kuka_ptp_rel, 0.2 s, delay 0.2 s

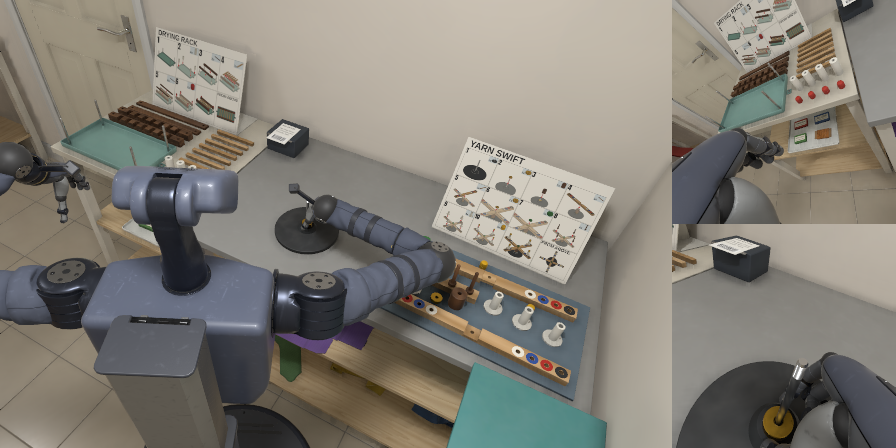R joints 69 57 -80 115 41 -62 96, 565 -185 41, 13 39 -91, 94 -34 -1, 23, tips 16 21 124, 15 73 125, 6 45 64, -10 42 57, -22 42 52. L joints 81 98 -50 132 90 -82 37, 380 372 242, 0 0 -100, -100 0 0, 96, tips 15 12 123, 21 -106 124, 4 -106 125, -13 -107 122, -28 -104 102. Torso joints 619. Base. Camera -444 -218 1009, 72 -4 -69, 1 -100 7

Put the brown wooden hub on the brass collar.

R: PTP_REL {A1 0.78, A2 0.16, A3 0.54, A4 0.36, A5 1.18, A6 -0.79, A7 -0.54}
R: GRIP(28.4)
R: SET_middle({middle_x 0.0, middle_y 1.1, middle_z 1.2})
